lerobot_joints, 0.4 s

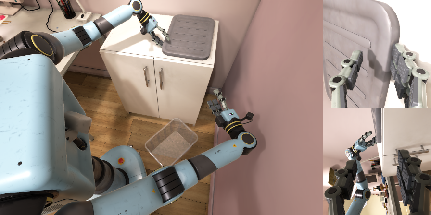R joints 49 -9 43 -102 81 2, 624 79 848, 4 99 -10, -8 -10 -99, 57. L joints 24 56 73 89 -73 42, 556 522 832, 53 -45 -72, -65 33 -68, 42. Torso joints 340. Camera 292 -246 1466, 14 49 -86, 94 -33 -4
{"right_j1.pos": 49.4, "right_j2.pos": -8.9, "right_j3.pos": 42.6, "right_j4.pos": -101.7, "right_j5.pos": 80.9, "right_j6.pos": 1.9, "right_grip.pos": 55, "left_j1.pos": 23.8, "left_j2.pos": 55.9, "left_j3.pos": 73.1, "left_j4.pos": 88.9, "left_j5.pos": -73.1, "left_j6.pos": 42.1, "left_grip.pos": 41, "t1.pos": 339.7}

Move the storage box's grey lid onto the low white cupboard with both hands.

{"right_j1.pos": 49.3, "right_j2.pos": -8.9, "right_j3.pos": 42.6, "right_j4.pos": -101.7, "right_j5.pos": 80.9, "right_j6.pos": 1.9, "right_grip.pos": 55, "left_j1.pos": 20.1, "left_j2.pos": 60.4, "left_j3.pos": 74.4, "left_j4.pos": 94.3, "left_j5.pos": -71.5, "left_j6.pos": 41.6, "left_grip.pos": 41, "t1.pos": 339.8}
